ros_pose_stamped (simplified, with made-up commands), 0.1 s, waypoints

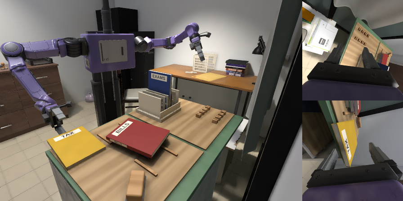R 498 -419 49, 96 20 -21, 20 4 98, 94. L 531 428 283, 61 -11 -79, 42 -79 44, 60. Base. Camera 1206 -449 433, -75 53 -40, 58 82 0
right_pose: {position: {x: 0.4982, y: -0.4191, z: 0.0491}, orientation: {x: 0.489, y: 0.602, z: 0.489, w: 0.398}}
right_gripper: {position: 0.0940}
left_pose: {position: {x: 0.5307, y: 0.4276, z: 0.2830}, orientation: {x: 0.902, y: 0.283, z: 0.288, w: 0.152}}
left_gripper: {position: 0.0602}
base: {forward: 0.0000, left: 0.0000, turn_left: 0.000}

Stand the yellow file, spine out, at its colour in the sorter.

right_pose: {position: {x: 0.5134, y: -0.4139, z: 0.0490}, orientation: {x: 0.490, y: 0.603, z: 0.489, w: 0.397}}
left_pose: {position: {x: 0.5311, y: 0.4277, z: 0.2827}, orientation: {x: 0.904, y: 0.281, z: 0.284, w: 0.149}}
base: {forward: 0.0000, left: 0.0000, turn_left: 0.001}
